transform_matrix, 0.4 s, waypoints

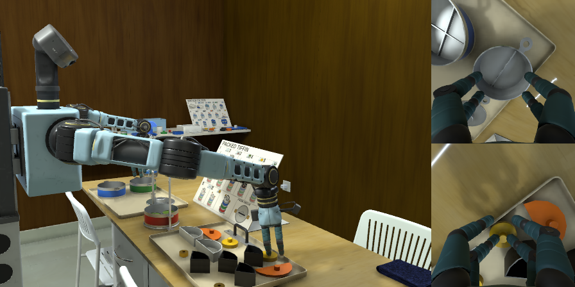R 584 -422 37, 13 -11 -98, -65 -76 0, 27, tips 19 -22 131, 19 21 131, -19 13 132, -19 -14 132. L 537 463 93, 0 0 -100, 84 55 0, 66, tips 18 41 131, 19 -40 131, -19 -41 131, -19 41 131. Base. Camera -167 -1255 524, 54 83 -16, 84 -54 1
right matrix: 0.746 -0.652 0.133 0.584 -0.642 -0.758 -0.114 -0.422 0.176 0.000 -0.984 0.037; gripper: 0.027; thumb: 0.019 -0.022 0.131; index: 0.019 0.021 0.131; middle: -0.019 0.013 0.132; ring: -0.019 -0.014 0.132
left matrix: -0.547 0.837 -0.004 0.537 0.837 0.547 0.000 0.463 0.003 -0.003 -1.000 0.093; gripper: 0.066; thumb: 0.018 0.041 0.131; index: 0.019 -0.040 0.131; middle: -0.019 -0.041 0.131; ring: -0.019 0.041 0.131
base: 0.000 0.000 0.000

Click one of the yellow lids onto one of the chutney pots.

right matrix: 0.746 -0.652 0.133 0.584 -0.642 -0.758 -0.114 -0.420 0.176 0.000 -0.984 0.088; index: 0.019 0.021 0.130; middle: -0.019 0.001 0.128; ring: -0.019 -0.002 0.128
left matrix: -0.547 0.837 -0.004 0.537 0.837 0.547 0.000 0.463 0.002 -0.003 -1.000 0.093; thumb: 0.018 0.042 0.131; index: 0.019 -0.041 0.131
